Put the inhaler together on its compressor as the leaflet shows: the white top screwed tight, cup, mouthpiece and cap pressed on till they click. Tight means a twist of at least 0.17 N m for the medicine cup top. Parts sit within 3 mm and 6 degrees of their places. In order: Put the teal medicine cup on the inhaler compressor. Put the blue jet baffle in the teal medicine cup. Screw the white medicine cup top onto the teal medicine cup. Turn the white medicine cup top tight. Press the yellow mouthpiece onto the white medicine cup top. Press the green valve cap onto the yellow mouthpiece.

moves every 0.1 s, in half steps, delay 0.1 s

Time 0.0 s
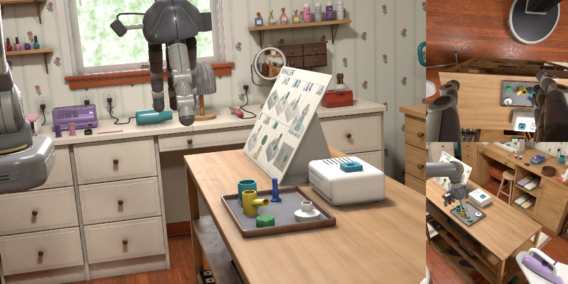C512 R482527487500600500484500599152t500408676i530590678m500590678r470590678e389456520

hold
B505500497
B517500491
B532500483
B545499476
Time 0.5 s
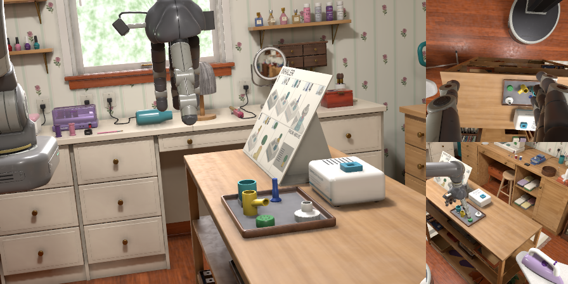C512 R486527485500600500486501599152t500408676i530590678m500590678r470590678e394456520

R502502500 B552499472
B552499473
B547499475
B536499480
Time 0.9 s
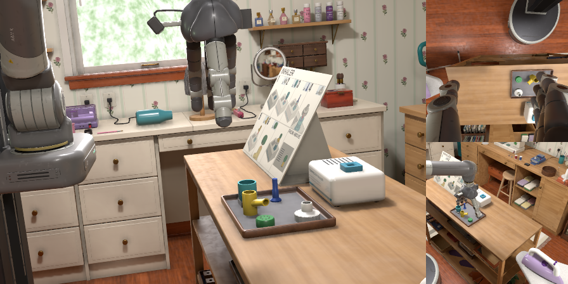C512 R500527478500600500493500600152t500408676i530590678m500590678r470590678e408456520

R500498500 B521500489
hold
hold
hold
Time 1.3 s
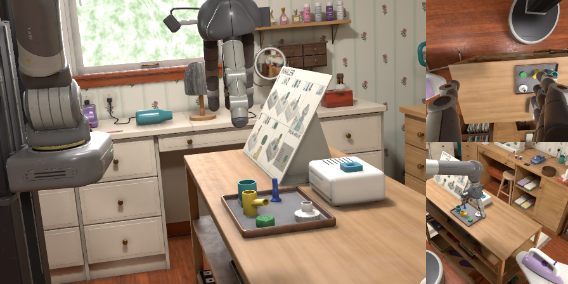C512 R505527475500600500496500600152t500408676i530590678m500590678r470590678e416456519

hold
hold
R498500500
hold
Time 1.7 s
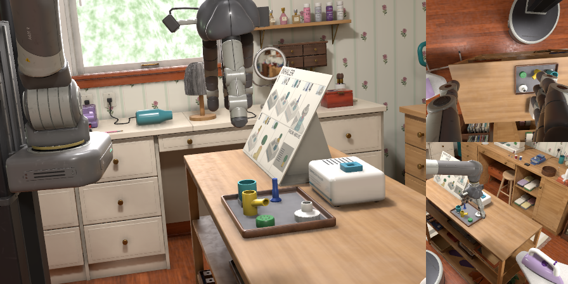C512 R504527475500600500496500600152t500408676i530590678m500590678r470590678e416456519

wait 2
Ri500502499r500502499
Ri500510495r500510495
Ri500520490r500520490
Ri500523487r500523487
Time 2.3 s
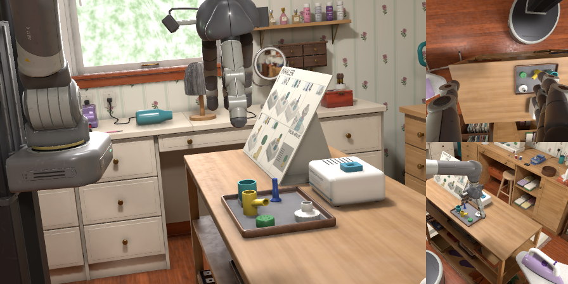C512 R504527475500600500496500600152t500408676i530595676m500590678r470595676e416456519

Ri500524484r500524484
hold
Ri500510492r500510492
hold
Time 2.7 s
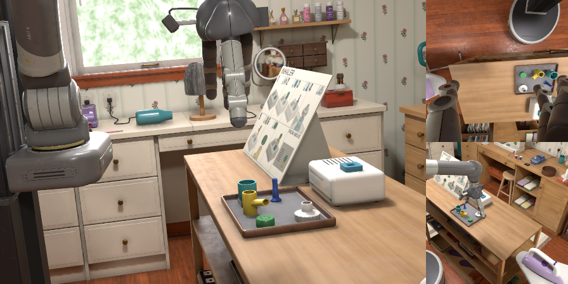C512 R504527475500600500496500600152t500407676i530621660m500590678r470621660e416456519

hold
R501502512500504500500t500508500i500501499m500493500r500501499
R502504528500506500500t500512500m500488500
R506508552500512500500t500511500m500489500
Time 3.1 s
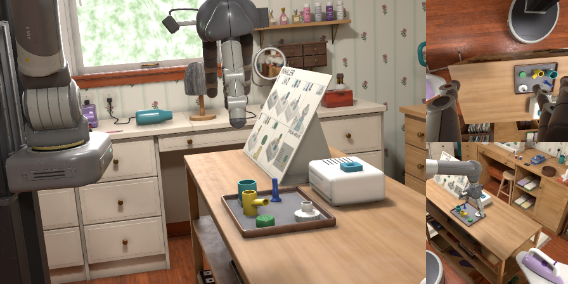C512 R504528476500600500498500600151t500412677i530624657m500586679r470624657e416456520

R508512572500518500500t500509499m500490499
R510516590500522500500t500508499m500490499
R510520598500524500500t500507500m500489500e492476539
R510524600500524500500t500507500m500488500e496478536
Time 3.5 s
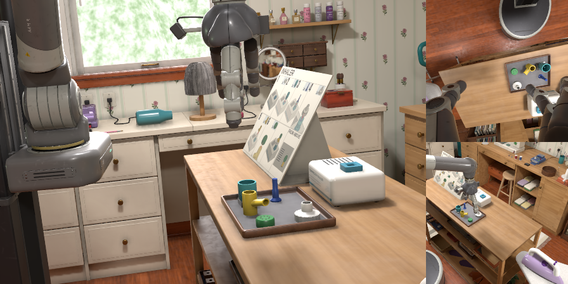C512 R506531493500600499513501599124t500424676i530624657m500571678r470624657e415451527

R509526596502526500500t500507500m500488500e500480537
R509528596502526500500t500507500m500488500e502482536
R509532596502524500500t500508500m500488500
R509536596502524500500t500508499m500488500
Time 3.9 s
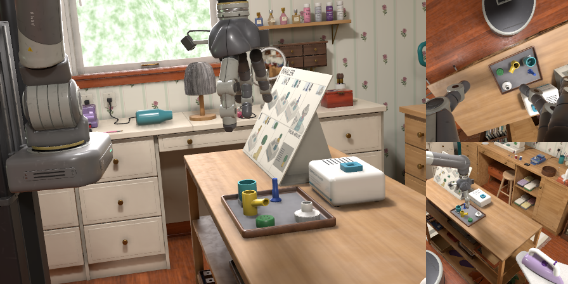C512 R509537515500600499532501595103t500431676i530624657m500557678r470624657e415446535

R509540592500524500500t500509500m500488500
R510546590500524500500t500509500m500488500
R509552586502524500500t500510500m500495500
R507560578502524498500t500510500m500495500e523504501
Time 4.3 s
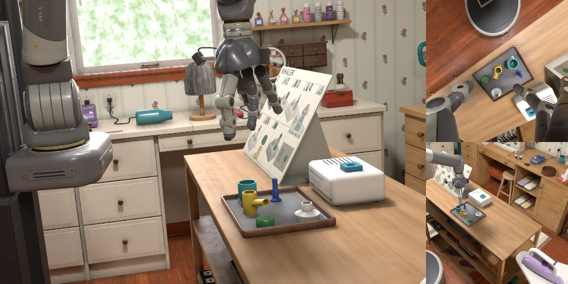C512 R511547535499600499550501587079t500440676i530624657m500543678r470624657e418444542

R507566568502524498500t500510500
R505568550502522498500t500511500
R505564532502516500500t500500499
R501548514502512500500t500506499i500497502m500488498r500497502
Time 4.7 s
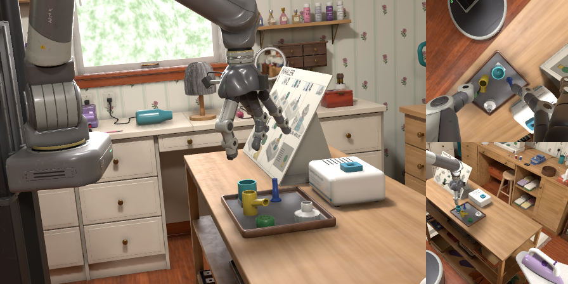C512 R512563549499600500565501576065t500452676i530624657m500540678r470624657e427446540

R499530504502508498500t500503500i500501500m500499500r500501500
R498514500t500505500m500502500
R500504500t500501500m500504500
R502500498500500500500t500503500m500503500
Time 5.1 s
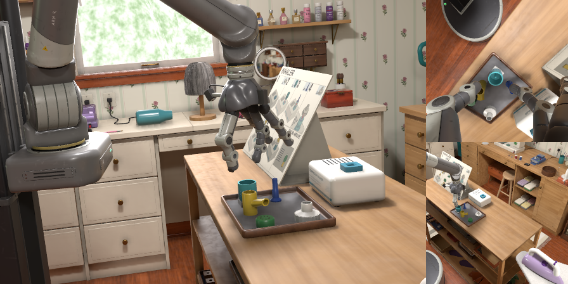C512 R512567550500600500568500573060t500455676i530625657m500538678r470625657e428447539

Rt500503500
R500502500
R499520496
R496540493498500500500
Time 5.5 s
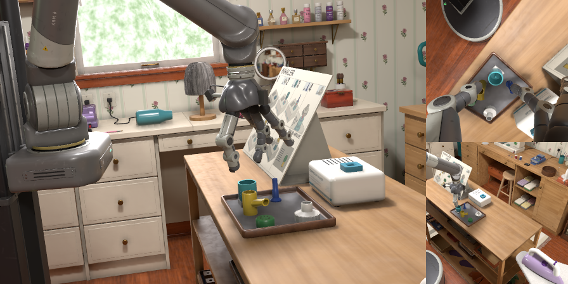C512 R512569549500600500568500573059t500457676i530625656m500539678r470625656e429448539

R497552497
R500552500
R500546500
R500538500
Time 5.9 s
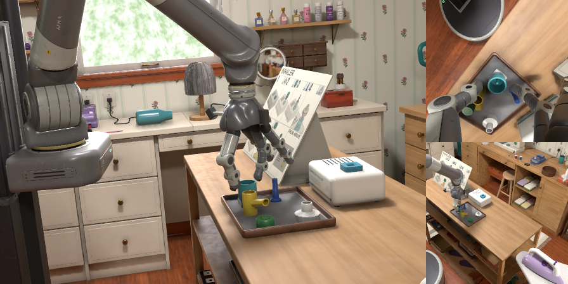C512 R512579549499600500568501573059t500457676i530625656m500539678r470625656e433451536

R498526500e511512485
R500516500
R500508500
hold
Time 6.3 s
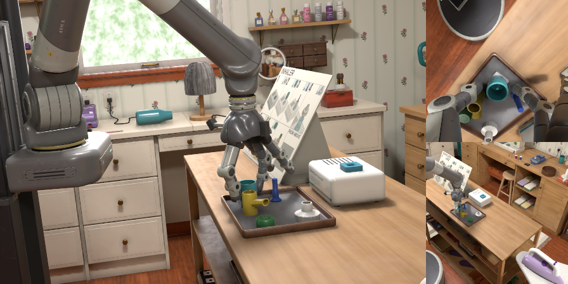C512 R512584549500600500568501573059t500457676i530625656m500539678r470625656e436454533

hold
hold
Rt500504500m500496500
R498498500t500512500m500489500
Rt500512500m500489500
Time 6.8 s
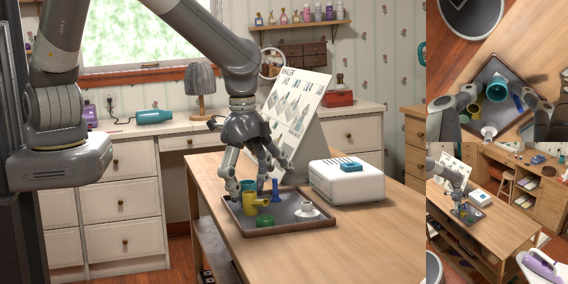C512 R512584549500600499568501573058t500458676i530625656m500539678r470625656e437454533

R498496500t500512500m500489500
R500486500t500503499i500499501m500497499r500499501
R502468502t500510497i500495504m500483495r500495504
R515444501t500519493i500493506m500468487r500493506
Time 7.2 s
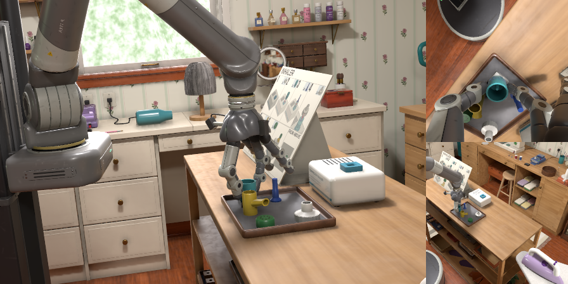C512 R512583549500600499568500573038t500468676i530625657m500530678r470625657e435453534

R532428497t500526490i500493506m500460482r500493506
R559430497502502500500i500492506m500462483r500492506
R583442496t500527490i500492506m500461482r500492506
R597458494502502500500i500492506r500492506e558536483
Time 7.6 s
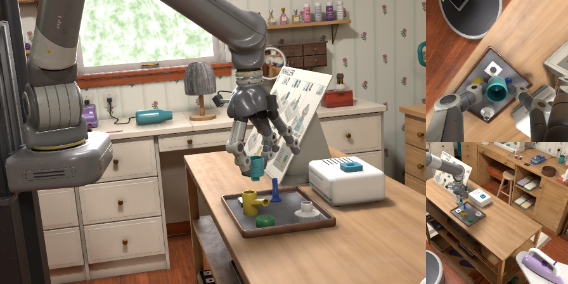C512 R519569549501600500568500573034t500469675i530617663m500527677r470617663e434450537

R604470497i500492505r500492505e568544483
R605478495500502498500i500492505r500492505e576548491
R608484496500502498500i500492505r500492505
R607492494502502498500i500492505r500492505
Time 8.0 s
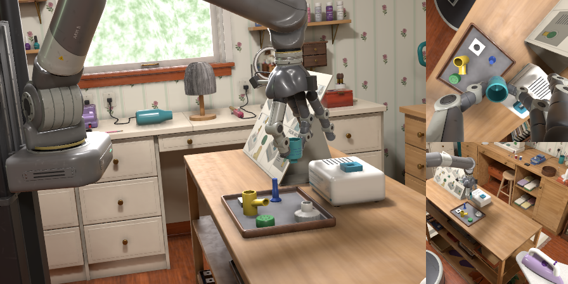C512 R544561548501600501569499572034t500470675i530606671m500527677r470606671e453463534

R605498495i500493504r500493504
R591502496500502498500
R575506497
R551510499499500496500
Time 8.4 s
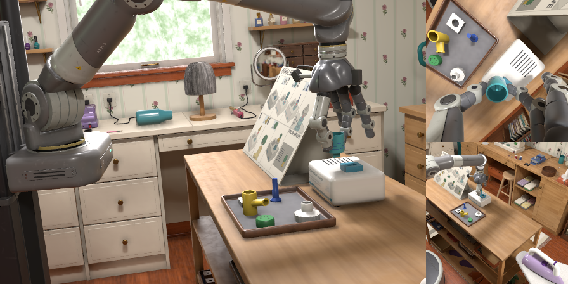C512 R563560547500600502570498571034t500470675i530599675m500527677r470599675e466473537

R531510499
R512506497
hold
hold
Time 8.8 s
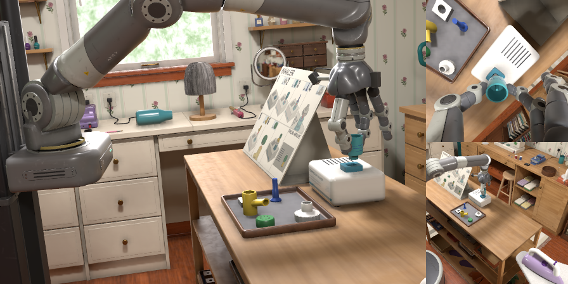C512 R571562547501600502570498571034t500470675i530598675m500527677r470598675e472479539

R500498500
hold
R498502500
R496504501500500502500
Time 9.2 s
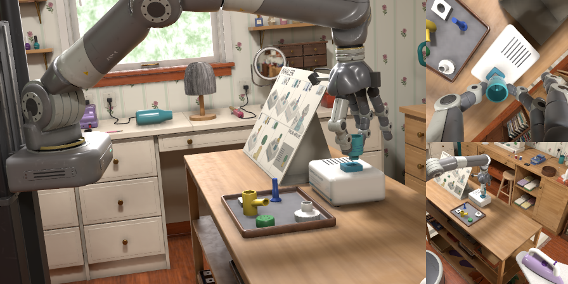C512 R571562547502600502570497571034t500470675i530598675m500527677r470598675e472478539

R494506501498500502500
R495508503498500502500
R497508503
R498508500
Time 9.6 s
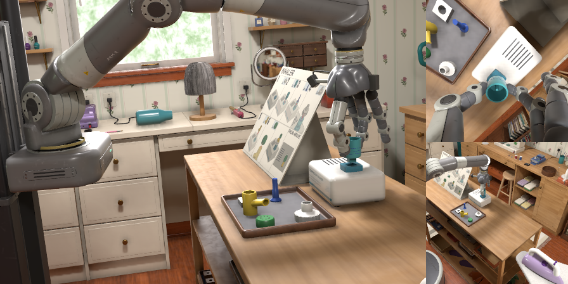C512 R570564547501600501570499571034t500470675i530598675m500527677r470598675e472479539

R500510500
R500510500
R500510500
R500510500
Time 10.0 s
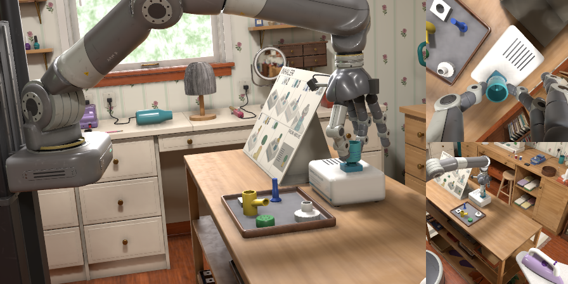C512 R570566547500600501570499571034t500470675i530598675m500527677r470598675e473479539

R500512500
R502514500
R500510500e502508491
R500510500
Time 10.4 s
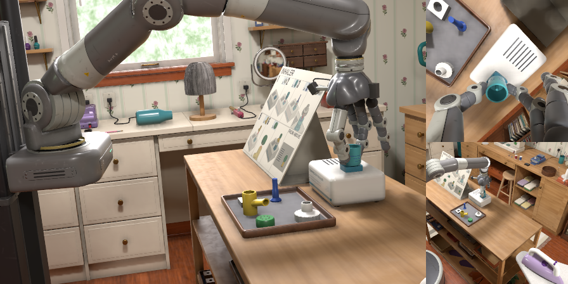C512 R570568547500600501570499571034t500470675i530598675m500527677r470598675e473480538

R500514498
R500518500
R500522500
R500526500
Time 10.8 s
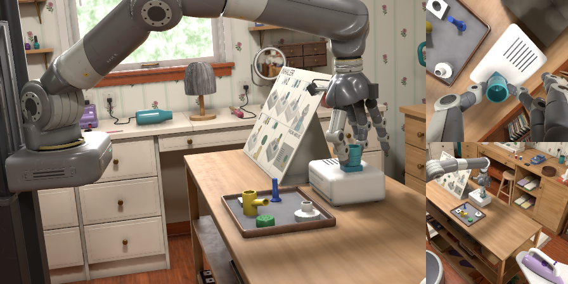C512 R570568547501600501570498571034t500470675i530598675m500527677r470598675e473480537

R502528500
R504502499500500500500
R502502500
hold
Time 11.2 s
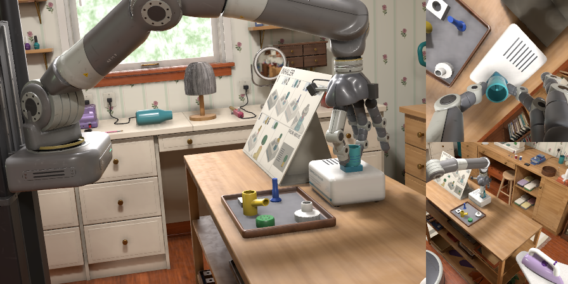C512 R570568547501600501570499571034t500470675i530598675m500527677r470598675e473480538

hold
hold
hold
R502504500500500502500
R502502500
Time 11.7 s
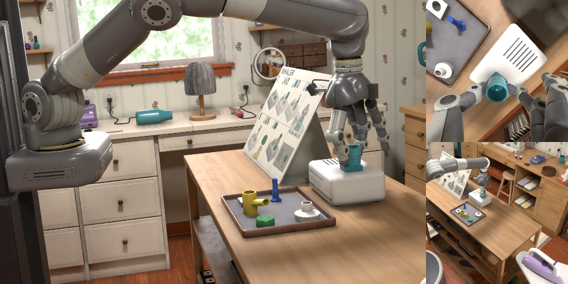C512 R570568547501600501570499571034t500470675i530598675m500527677r470598675e472480537

R502500500
R502498500
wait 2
R502500500t500514496m500479493r500499500
Rt500501500m500499500r500501500
Rt500499500m500501500r500501500
R502498500t500498500m500502500
R500484500t500497500m500503500r500499500
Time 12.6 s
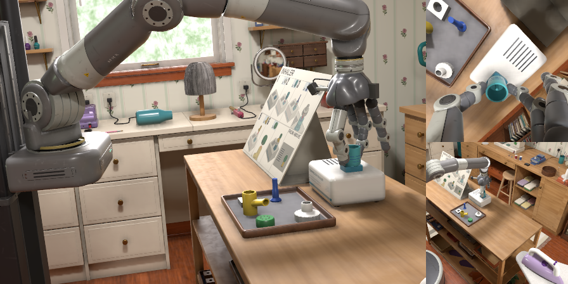C512 R570568547500600501570499571038t500468675i530598675m500529677r470599675e473480538

R500464500t500495500i500507496m500506500r500507496
R500436500500494500500t500494500i500515491m500506500r500513492
R498416500500486500500t500496500i500520487r500516490
R492404500500476500500r500514490
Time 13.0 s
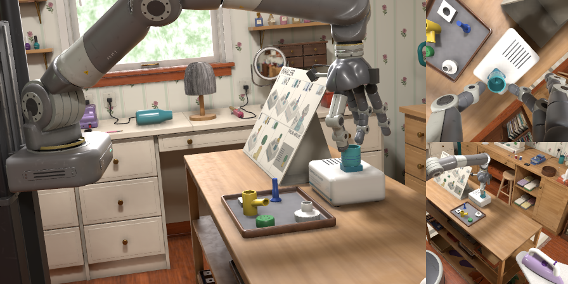C512 R570558547501600501568499573049t500463675i530608670m500535678r470607670e472478539

R482400502500468500500i500512491r500512490
R462406506500464502500i500508494r500510492e466460504
R442420507498464502500r500507494
R422458507498464500500i500502498
